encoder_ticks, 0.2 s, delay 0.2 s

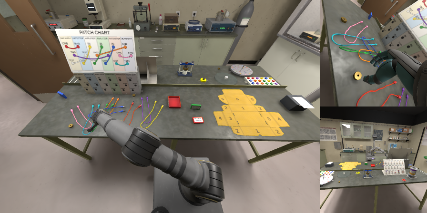R joints -76 50 -25 72 -2 25 33, 390 515 85, 4 2 -100, 82 57 5, 40, tips 13 13 105, 20 66 105, 5 65 105. Torso joints 569. Base. Head 0 50. Camera 16 161 687, 64 0 -77, 0 -100 0
1179,2615,1769,2872,2021,2335,2424,40,13,13,105,20,66,105,5,65,105,569,0,0,2048,2049,2617

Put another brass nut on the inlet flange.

1183,2642,1773,2879,2024,2298,2430,40,13,13,105,20,66,105,5,65,105,569,0,0,2048,2049,2617
